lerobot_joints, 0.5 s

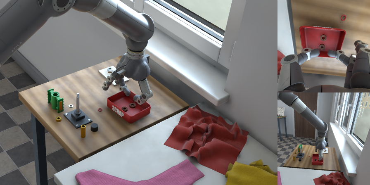R joints 26 50 6 80 -22 60 -104, 663 -245 44, 0 0 -100, 34 94 0, 23, tips 0 -25 158, 30 104 172, 0 22 160, -30 103 172. Torso joints 669. Base. Camera -487 -713 1007, 74 29 -60, 42 -91 8
{"j1.pos": 26.1, "j2.pos": 49.5, "j3.pos": 6.2, "j4.pos": 79.6, "j5.pos": -22.1, "j6.pos": 59.6, "j7.pos": -104.2, "grip.pos": 15, "thumb_x.pos": 0.0, "thumb_y.pos": -24.9, "thumb_z.pos": 158.2, "index_x.pos": 30.3, "index_y.pos": 103.5, "index_z.pos": 172.1, "middle_x.pos": 0.0, "middle_y.pos": 21.5, "middle_z.pos": 159.9, "ring_x.pos": -30.3, "ring_y.pos": 103.3, "ring_z.pos": 171.7, "t1.pos": 669.0, "forward.pos": 0.0, "left.pos": 0.0, "turn_left.pos": 0.0}

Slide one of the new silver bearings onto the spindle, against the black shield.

{"j1.pos": 21.9, "j2.pos": 54.4, "j3.pos": 13.1, "j4.pos": 68.9, "j5.pos": -31.0, "j6.pos": 68.0, "j7.pos": -129.0, "grip.pos": 17, "thumb_x.pos": 0.0, "thumb_y.pos": -26.1, "thumb_z.pos": 158.1, "index_x.pos": 30.3, "index_y.pos": 123.5, "index_z.pos": 157.2, "middle_x.pos": 0.0, "middle_y.pos": 22.9, "middle_z.pos": 159.8, "ring_x.pos": -30.3, "ring_y.pos": 123.8, "ring_z.pos": 157.9, "t1.pos": 669.0, "forward.pos": 0.0, "left.pos": 0.0, "turn_left.pos": 0.0}
